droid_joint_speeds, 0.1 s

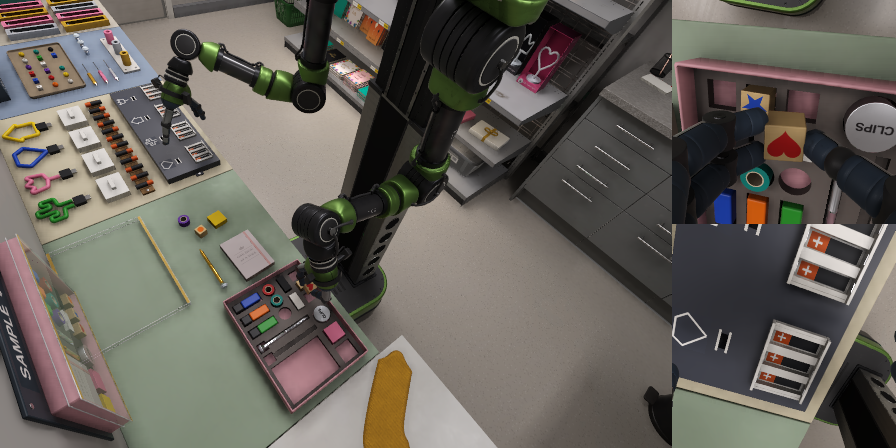R joints 32 -6 117 34 -90 124, 422 -360 958, 0 0 -100, -87 -50 0, 126, tips 0 -75 146, 12 74 147, -12 74 147. L joints 5 -18 123 -29 -103 -98, 341 266 925, 2 -20 -98, -8 98 -20, 19, tips 0 19 145, 12 -18 147, -12 -17 147. Torso joints 730. Base. Camera 612 554 1730, -43 -41 -80, -83 54 16

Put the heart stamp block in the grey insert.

[0.00, 0.00, 0.00, 0.00, 0.00, 0.00, 0.00, 0.000, 0.000, 0.000, 0.000, 0.000, 0.000, 0.000, 0.000, 0.000, -0.01, 0.01, -0.02, -0.04, -0.02, 0.02, 0.96, 0.000, 0.000, 0.000, 0.000, 0.000, 0.000, 0.000, 0.000, 0.000, 0.000, 0.000, 0.000, 0.00]
